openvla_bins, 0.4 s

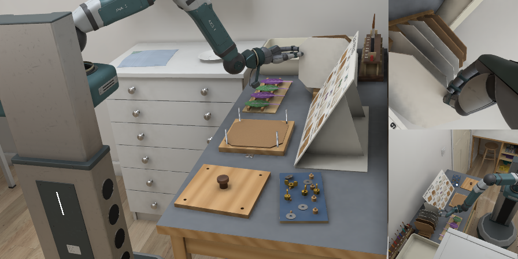R 365 -262 1638, 94 -2 -33, 29 -42 86, 0, tips 16 43 122, 21 53 124, 5 54 124. Base. Camera 711, -12 -89 -44

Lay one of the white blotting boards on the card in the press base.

60 98 130 101 114 131 0 128 128 128 128 128 128 128 127 128 128 128 128
